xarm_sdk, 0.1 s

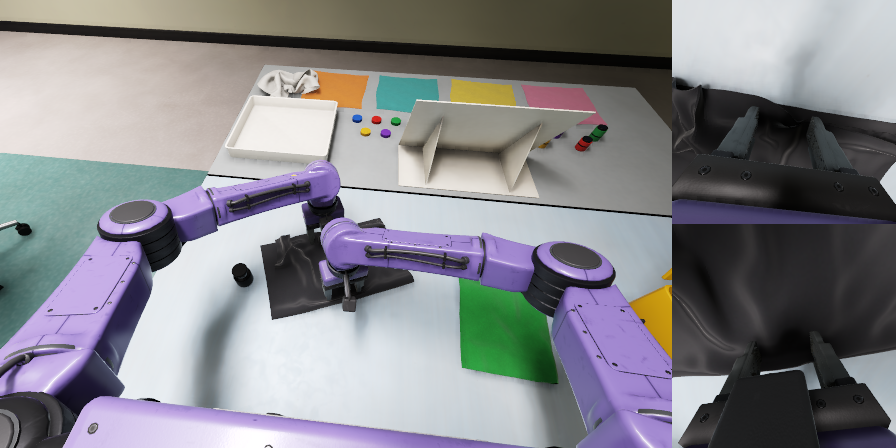R 409 20 14, 0 0 -100, 38 -92 0, 63. L 558 82 15, 0 0 -100, 38 -93 0, 61. Base. Head 6 54. Camera 121 7 684, 58 6 -81, 10 -100 0
right.set_servo_cartesian([409.3, 20.0, 14.2, 179.8, 0.0, 22.4])
right.set_gripper_position(574)
left.set_servo_cartesian([557.6, 82.0, 15.2, 179.9, 0.1, 22.2])
left.set_gripper_position(550)
base.move(0.0, 0.0, 0.0)
head.move(5.7, 54.4)

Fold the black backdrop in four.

right.set_servo_cartesian([409.6, 19.3, 11.1, 179.7, 0.2, 22.4])
left.set_servo_cartesian([556.7, 82.8, 12.0, 180.3, -0.1, 22.2])
left.set_gripper_position(578)
base.move(0.1, 0.0, 0.0)
